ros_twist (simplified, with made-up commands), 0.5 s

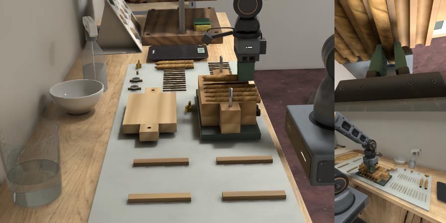R 304 -38 119, 0 -1 -100, 0 -100 1, 17. Base. Camera 480 1206 557, 2 -92 -40, -100 -1 -3

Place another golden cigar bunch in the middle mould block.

twist: {linear: {x: 0.000, y: 0.001, z: -0.019}, angular: {x: 0.00, y: 0.00, z: 0.00}}
gripper: {position: 0.032}
cmd_vel: {linear: {x: 0.000, y: 0.000}, angular: {z: 0.000}}
